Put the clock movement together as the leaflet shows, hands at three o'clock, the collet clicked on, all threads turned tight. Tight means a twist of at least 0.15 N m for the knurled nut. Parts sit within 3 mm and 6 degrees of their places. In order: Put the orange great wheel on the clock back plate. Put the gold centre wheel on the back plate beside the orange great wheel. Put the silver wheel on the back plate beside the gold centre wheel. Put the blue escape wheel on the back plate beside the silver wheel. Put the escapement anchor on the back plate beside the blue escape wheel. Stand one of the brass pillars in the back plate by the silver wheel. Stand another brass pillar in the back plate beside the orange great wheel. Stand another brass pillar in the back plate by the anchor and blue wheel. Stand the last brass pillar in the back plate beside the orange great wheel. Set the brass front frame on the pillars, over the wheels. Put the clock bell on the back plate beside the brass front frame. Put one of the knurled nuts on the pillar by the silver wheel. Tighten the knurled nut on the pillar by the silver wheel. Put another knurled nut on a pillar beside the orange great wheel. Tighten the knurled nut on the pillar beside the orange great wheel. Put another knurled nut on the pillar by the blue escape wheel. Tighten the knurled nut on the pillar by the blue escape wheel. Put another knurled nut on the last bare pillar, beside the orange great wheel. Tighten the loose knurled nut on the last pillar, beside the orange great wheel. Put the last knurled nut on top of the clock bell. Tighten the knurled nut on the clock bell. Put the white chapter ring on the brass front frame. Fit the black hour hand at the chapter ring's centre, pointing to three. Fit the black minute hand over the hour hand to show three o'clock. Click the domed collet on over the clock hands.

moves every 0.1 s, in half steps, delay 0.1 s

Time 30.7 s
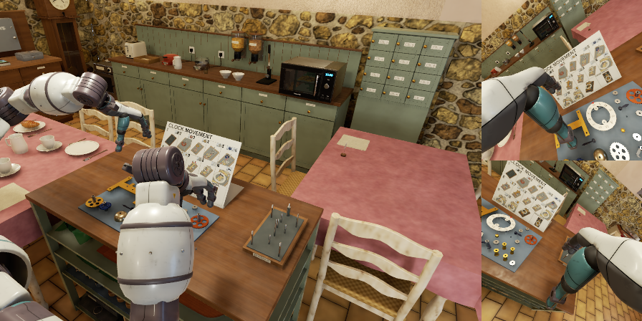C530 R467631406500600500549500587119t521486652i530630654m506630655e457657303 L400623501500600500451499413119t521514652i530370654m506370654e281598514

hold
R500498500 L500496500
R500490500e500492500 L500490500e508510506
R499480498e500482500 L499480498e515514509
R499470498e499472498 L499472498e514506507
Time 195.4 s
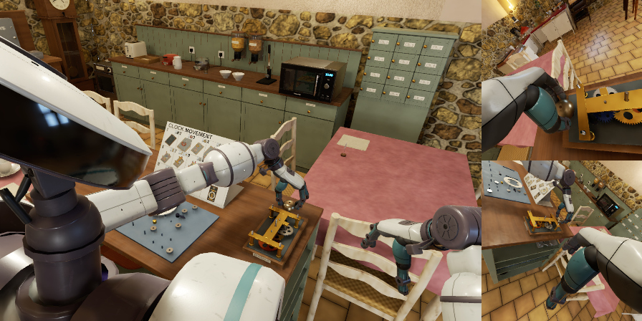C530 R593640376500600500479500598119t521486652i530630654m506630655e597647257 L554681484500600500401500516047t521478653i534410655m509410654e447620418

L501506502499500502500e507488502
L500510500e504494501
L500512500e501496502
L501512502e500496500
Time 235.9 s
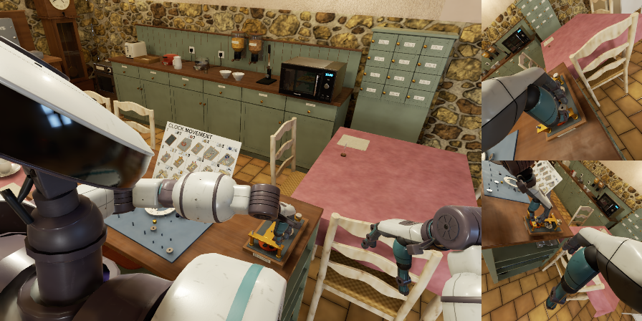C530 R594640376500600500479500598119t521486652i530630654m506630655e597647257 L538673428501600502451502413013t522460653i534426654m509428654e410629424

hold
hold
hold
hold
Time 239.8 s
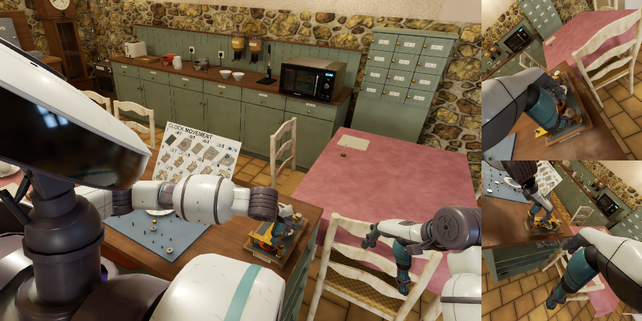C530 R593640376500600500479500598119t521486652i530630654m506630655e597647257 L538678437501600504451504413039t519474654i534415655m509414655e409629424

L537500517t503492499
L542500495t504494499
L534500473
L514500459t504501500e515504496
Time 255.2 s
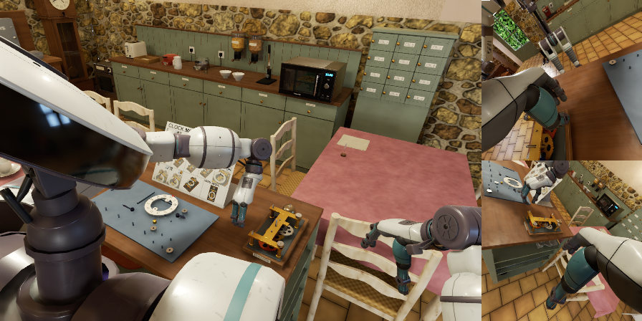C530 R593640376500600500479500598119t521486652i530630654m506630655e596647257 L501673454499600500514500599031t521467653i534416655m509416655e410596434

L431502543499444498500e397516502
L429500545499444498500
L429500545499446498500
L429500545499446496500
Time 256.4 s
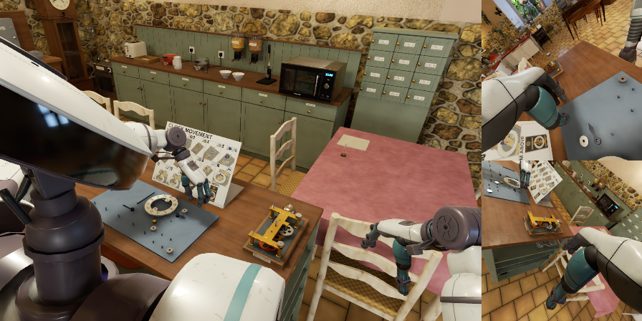C530 R593640376500600500479500598119t521486652i530630654m506630655e596647257 L456679482501600499410502544031t521467653i534416655m509416655e353600424

L443564535501456498500e454522473
L459560525501468498500e470522481
L479540514501484498500
L493524504
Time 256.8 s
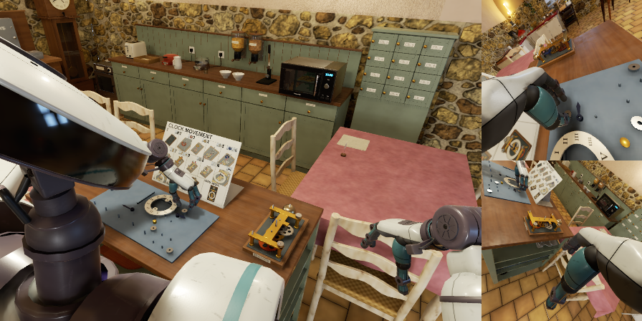C530 R593640376500600500479500598119t521486652i530630654m506630655e596647257 L446690489503600499402503518031t521467653i534416655m509416655e347604420

L500508500
L502502499502500501500
hold
L500500500500500500500
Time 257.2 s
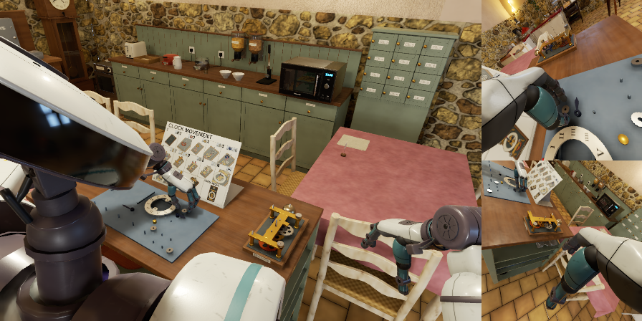C530 R593640376500600500479500598119t521486652i530630654m506630655e597647257 L445693489503600499401503516031t521467653i534416655m509416655e346605420

hold
hold
hold
L499504498
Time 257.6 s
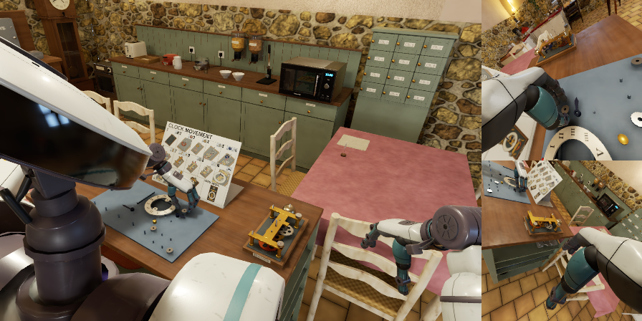C530 R593640376500600500479500598119t521486652i530630654m506630655e597647257 L445693489503600499401503516031t521467653i534416655m509416655e346605420

L499508498
L500516500
L501518502
L500516500
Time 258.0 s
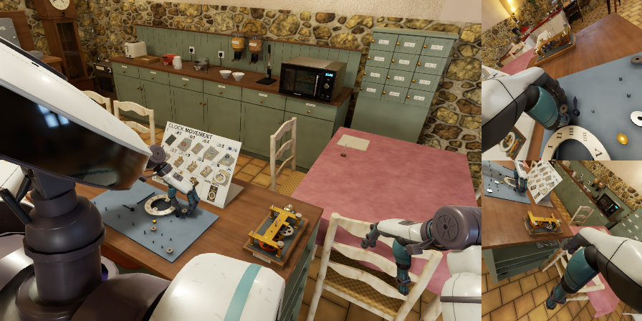C530 R593640376500600500479500598119t521486652i530630654m506630655e597647257 L445696489503600499401503516031t521467653i534416655m509416655e347607420

L502510499t500497500i500504500m500502500
L502506499t500494500i500507500m500505500
Lm500505500
Lt500495500i500507500m500505500
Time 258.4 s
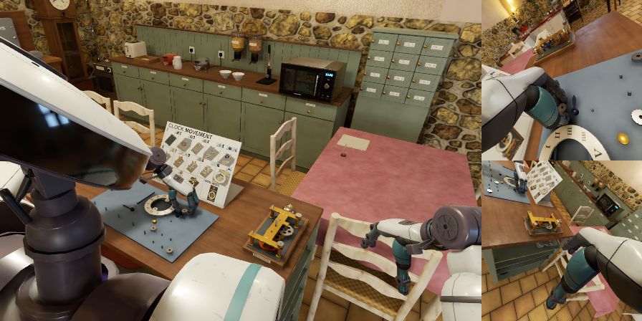C530 R593640376500600500479500598119t521486652i530630654m506630655e597647257 L445697489503600499401503516022t521464654i534422655m509420655e347607420

Lt500495500i500507500m500505500
Lt500495500i500507500m500505500
Lt500499499i500501499m500505500
Lt500495498i499505498m500501499
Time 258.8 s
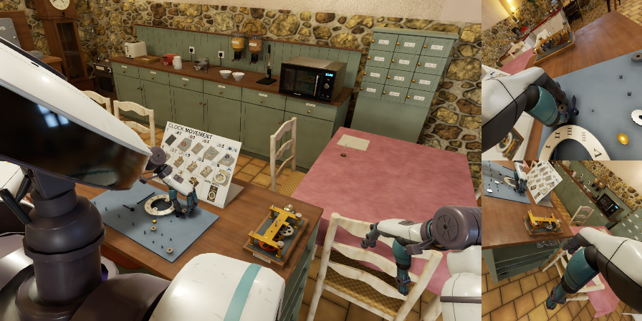C530 R593640376500600500479500598119t521486652i530630654m506630655e597647257 L445697489503600499401503516016t521462654i534427656m509425655e347607420

Lt501491498i499506498m500502499
Lt501486497i499508498m500503498
Lt501485496i499508498m500505498
L500498500
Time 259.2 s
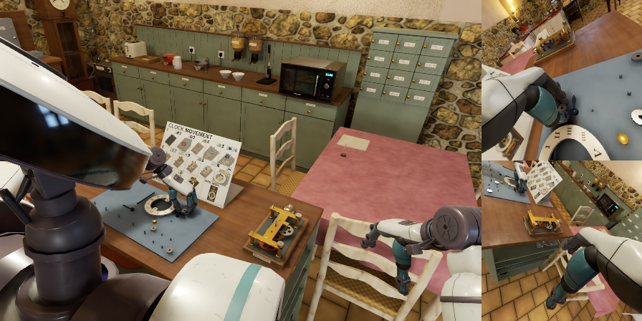C530 R593640376500600500479500598119t521486652i530630654m506630655e597647257 L445697489503600499401503516014t521461654i534428655m509425655e347607420

L502488499i498507498m500506498
L506468500500494500500t503487497
L516446500500488500500e488466501
L538432496500474500500e486452504
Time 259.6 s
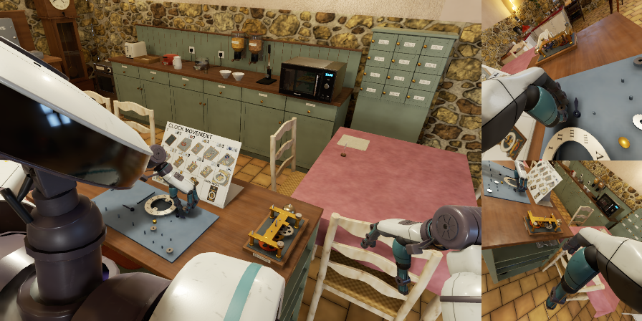C530 R593640376500600500479500598119t521486652i530630654m506630655e597647257 L447691489503600499401503512013t520460653i534428655m509425655e346604420

L558426493500458500500e489444505
L572428490498450501500e498440509
L574430491500450500500e509432512
L570450492500452500500
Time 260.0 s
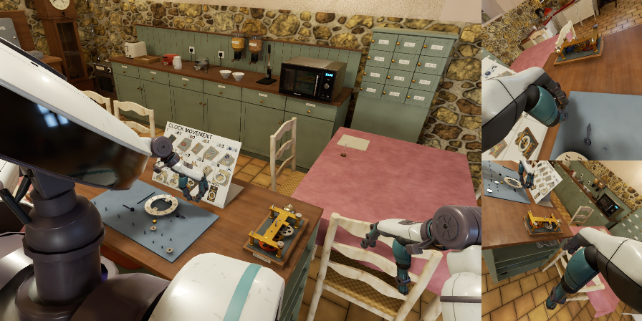C530 R593640376500600500479500598119t521486652i530630654m506630655e597647257 L460676487502600499402502478013t520460653i534428655m509425655e346591422

L566468493500454500500
L562484492500456500500
L564492492501458502500e536494518
L564498494501456502500e537534515
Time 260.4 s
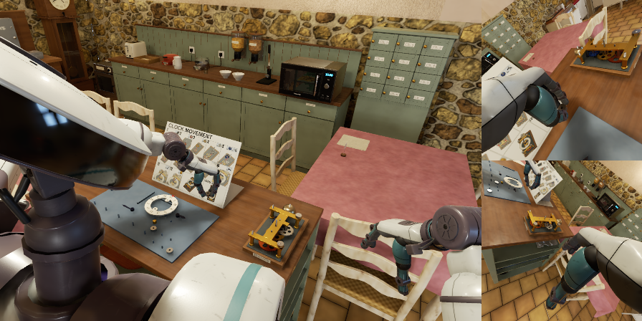C530 R593640376500600500479500598119t521486652i530630654m506630655e597647257 L474671486501600499415501448013t520460653i534428655m509425655e353583426

L568504493502450501500e548544519
L575498495504446501500
L583498493502444501500t504488497i498508497m499507497
L584500491502444501500
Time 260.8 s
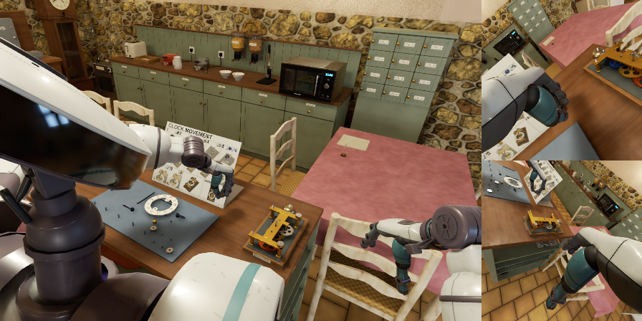C530 R593640376500600500479500598119t521486652i530630654m506630655e597647257 L490671484501600499440500420013t521460653i534428655m509425655e366590430

L582502491502442501500e605516522
L580504492503442503500e617514519
L581500493503442503500e626514515
L582502491503444503500e631516510
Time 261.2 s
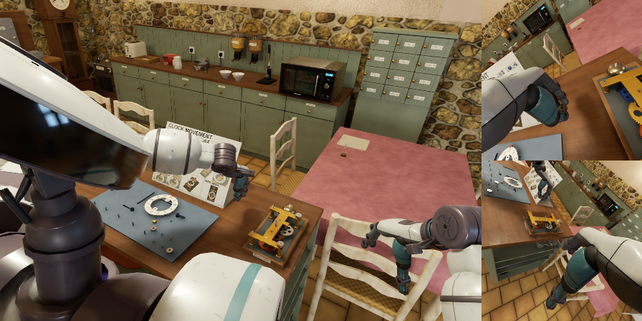C530 R593640376500600500479500598119t521486652i530630654m506630655e597646257 L507671483500600500479500402013t521460654i534428655m508426654e389594434

L582502491503444503500e637514502
L582502491503442503500e641516492
L582500489503442503500e644516483
L580502490503444503500e646518473
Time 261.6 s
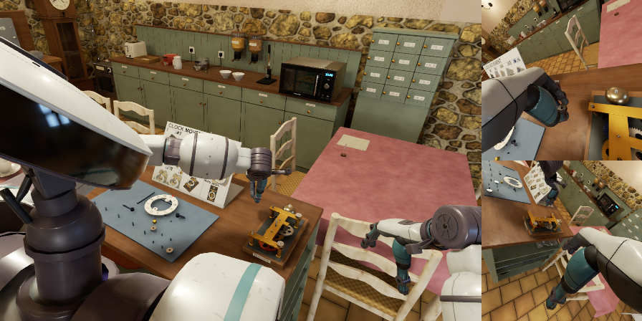C530 R593640376500600500479500598119t521486652i530630654m506630655e597647257 L524671481500600501521501402013t521460654i534428655m508426654e417597433

L574504491503448503500e636506467
L562508492502456501500e621502465
L540514494502472501500e582506473
L517516495502486501500
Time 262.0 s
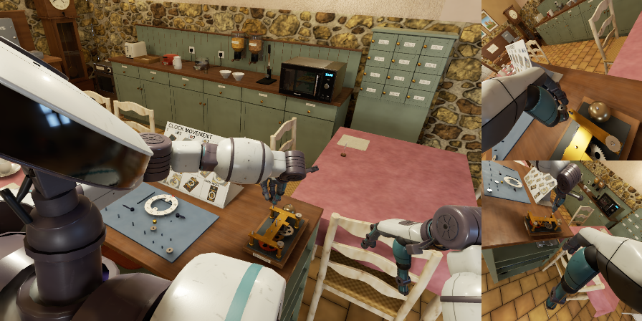C530 R594640376500600500479500598119t521486652i530630654m506630655e597646257 L537672479499600502550502413013t521460654i534428655m508426654e441598426

L501514498
L498508501
hold
hold
